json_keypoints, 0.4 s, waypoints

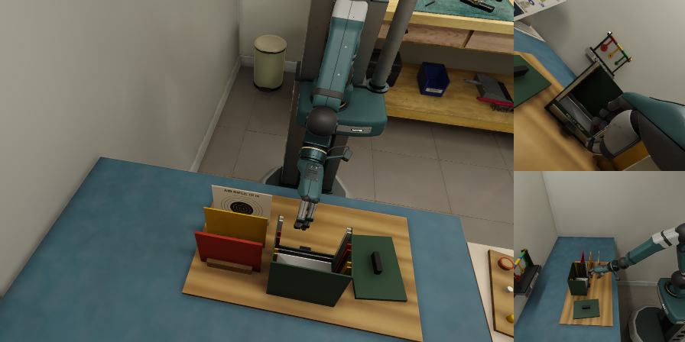R 601 -63 98, 36 -12 -93, 93 -4 36, 26, tips 16 29 124, 24 69 126, 6 71 126. Base. Camera 1033 -119 757, -64 -9 -76, -17 99 3
{"arm": {"points": [558.3, -48.5, 208.8, 579.9, -61.9, 89.2, 622.7, -63.5, 106.0], "thumb": [15.5, 28.6, 124.1], "index": [24.0, 68.7, 126.0], "middle": [6.2, 70.6, 126.2]}, "base": [0.0, 0.0, 0.000]}

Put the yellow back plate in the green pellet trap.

{"arm": {"points": [591.0, -115.1, 301.0, 591.3, -132.9, 180.5, 632.4, -136.9, 188.6], "thumb": [15.5, 27.8, 124.9], "index": [24.0, 65.2, 125.0], "middle": [6.3, 65.8, 125.4]}}
